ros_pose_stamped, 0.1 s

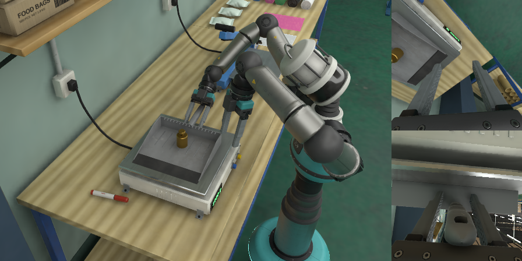R 430 -154 135, 44 75 -49, -86 50 0, 48. L 353 117 311, 16 6 -98, -35 94 0, 55. Camera 558 938 1042, -10 -76 -65, -99 12 1
right_pose: {position: {x: 0.4302, y: -0.1542, z: 0.1349}, orientation: {x: -0.429, y: 0.747, z: 0.253, w: 0.440}}
right_gripper: {position: 0.0478}
left_pose: {position: {x: 0.3532, y: 0.1167, z: 0.3107}, orientation: {x: -0.176, y: 0.981, z: 0.017, w: 0.085}}
left_gripper: {position: 0.0552}

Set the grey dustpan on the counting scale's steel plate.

right_pose: {position: {x: 0.4285, y: -0.1574, z: 0.1423}, orientation: {x: -0.428, y: 0.746, z: 0.255, w: 0.443}}
left_pose: {position: {x: 0.3534, y: 0.1165, z: 0.3109}, orientation: {x: -0.176, y: 0.980, z: 0.017, w: 0.085}}
